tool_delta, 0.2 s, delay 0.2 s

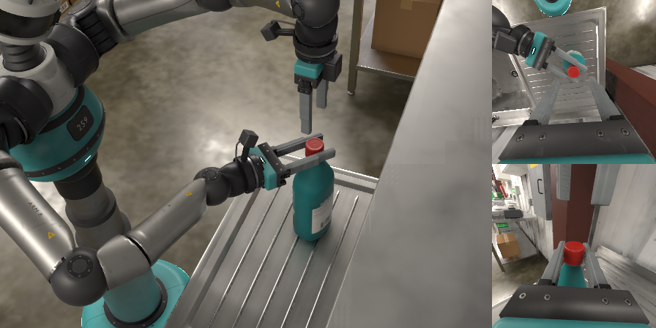R 83 802 733, 90 8 43, 43 0 -90, 34. L 65 711 727, 0 100 0, 45 0 89, 58. Camera 1948, -6 75 66, 100 8 0

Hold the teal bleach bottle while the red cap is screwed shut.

R516545530492501500490 L500500500
